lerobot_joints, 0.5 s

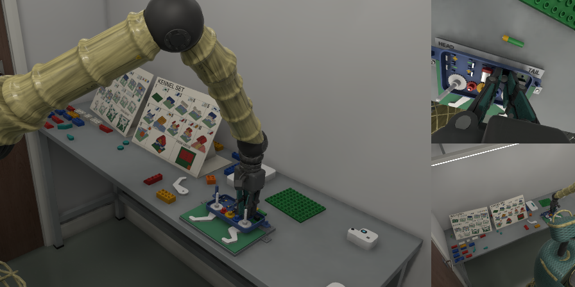R joints 154 52 -24 102 -49 -38 12, 545 -704 49, 0 1 -100, -32 -95 0, 14. Torso joints 635. Base. Camera -466 -1082 781, 81 40 -43, 45 -89 3
{"j1.pos": 153.6, "j2.pos": 51.7, "j3.pos": -23.5, "j4.pos": 102.3, "j5.pos": -49.3, "j6.pos": -37.9, "j7.pos": 11.5, "grip.pos": 13, "t1.pos": 634.8, "forward.pos": 0.0, "left.pos": 0.0, "turn_left.pos": 0.0}

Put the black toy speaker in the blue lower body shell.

{"j1.pos": 153.7, "j2.pos": 51.6, "j3.pos": -23.6, "j4.pos": 102.4, "j5.pos": -49.2, "j6.pos": -38.0, "j7.pos": 11.5, "grip.pos": 26, "t1.pos": 634.7, "forward.pos": 0.0, "left.pos": 0.0, "turn_left.pos": 0.0}
